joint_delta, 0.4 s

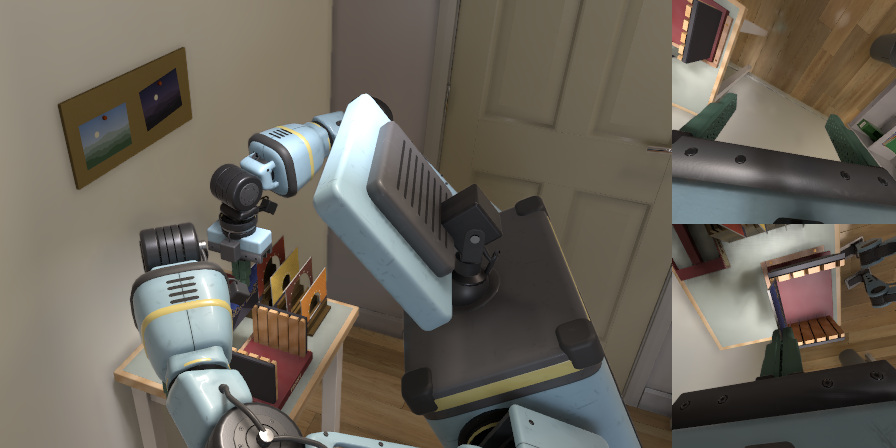R joints -21 140 58 101 119 -81 -22, 504 -228 1025, 0 1 -100, -95 31 0, 0. L joints 141 18 -88 81 -71 102 -115, 523 66 1090, 0 0 -100, 0 100 0, 110. Torso joints 376. Base. Camera 267 721 1770, 5 -84 -53, -100 -8 3

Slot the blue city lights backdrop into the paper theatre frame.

R489503493506491512502499 B500500500
